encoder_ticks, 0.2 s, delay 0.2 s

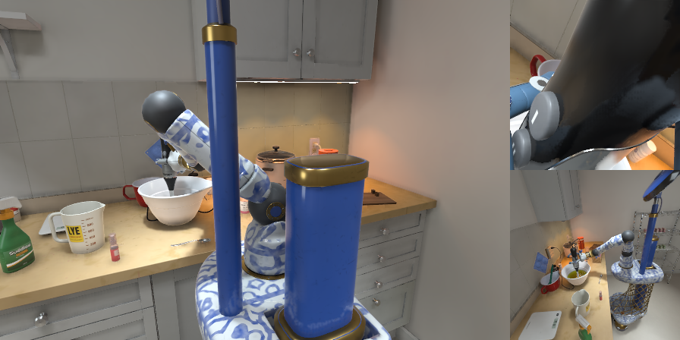R joints -80 44 -76 130 -13 -53 139, 618 188 255, 94 30 -14, 30 -95 1, 63, tips 0 -40 146, 34 20 146, -34 20 147. Torso joints 580. Base. Camera -542 294 497, 89 -38 -25, -39 -92 -1
1133,2549,1189,3526,1895,1440,3634,63,0,-40,146,34,20,146,-34,20,147,580,0,0,2048

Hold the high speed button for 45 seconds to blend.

1294,2525,1243,3486,1675,1227,3666,63,0,-40,147,34,20,146,-34,20,147,581,0,0,2048
